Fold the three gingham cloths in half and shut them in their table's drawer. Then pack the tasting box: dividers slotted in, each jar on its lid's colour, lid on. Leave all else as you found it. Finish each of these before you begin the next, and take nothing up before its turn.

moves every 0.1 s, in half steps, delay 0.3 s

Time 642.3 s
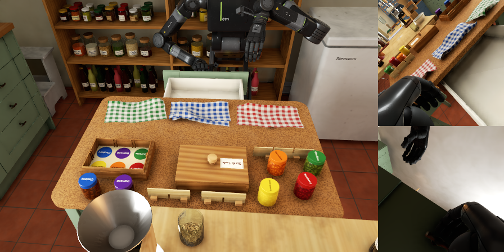C541 R513709577506535406502406465034t515522624i521571625m504572625r488572622l473574609e450698679 L562661547497600492536509593055t515488625i521418626m504418626r487417621l473415609e645648578

R501432498 L505498492i500502500r500502500l500502500
R501422487496500500500 L507498488t500499500
R503416480496500500500 L508498486t500498500i500502500m500501500r500502500l500502500
R502420478496500500500 L511498486t500496500i500502500m500502500l500501500
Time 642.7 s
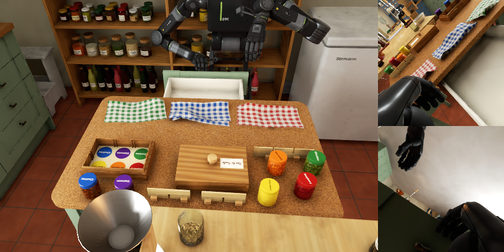C541 R513702582506534406502406466036t514522624i521572625m504572625r488572622l473574609e448694683 L563661547497600492536509593054t515488625i521418626m504419626r487418621l473416609e645648578

R503426473496500500500 L512498484t500498500r500502500l500501500
R505440470500500500500 L512498481t500497499i500502499m500502499l500501500
R506448464504498500500 L511500479t500500499i500501500r500502500l500502500
R508456453512498500500e505514442 L512500477497502501500t500496500i500502500m500502500
